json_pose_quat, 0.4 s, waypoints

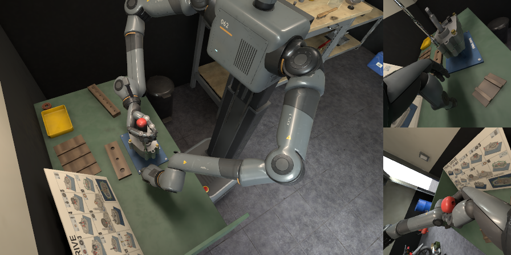R 474 13 1135, -38 93 0, 86 35 -36, 0, tips 17 42 122, 24 52 123, 6 52 123, -14 60 121. L 513 71 880, 0 0 -100, -22 97 0, 58, tips 16 -9 124, 27 -84 125, 6 -84 125, -13 -40 67. Base. Camera 698 392 1807, -42 -39 -82, -77 62 10
{"right": {"position": [0.474, 0.013, 1.135], "rotation": [0.649, -0.495, -0.505, -0.280], "gripper": 0.000, "thumb": [0.017, 0.042, 0.122], "index": [0.024, 0.052, 0.123], "middle": [0.006, 0.052, 0.123], "ring": [-0.014, 0.060, 0.121]}, "left": {"position": [0.513, 0.071, 0.880], "rotation": [0.000, -0.113, 0.994, 0.000], "gripper": 0.058, "thumb": [0.016, -0.009, 0.124], "index": [0.027, -0.084, 0.125], "middle": [0.006, -0.084, 0.125], "ring": [-0.013, -0.040, 0.067]}, "base": [0.000, 0.000, 0.000]}

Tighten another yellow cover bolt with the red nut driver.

{"right": {"position": [0.478, 0.015, 1.134], "rotation": [0.637, -0.522, -0.474, -0.312], "thumb": [0.018, 0.048, 0.119], "index": [0.024, 0.049, 0.122], "ring": [-0.014, 0.058, 0.121]}, "left": {"thumb": [0.017, -0.009, 0.123]}}
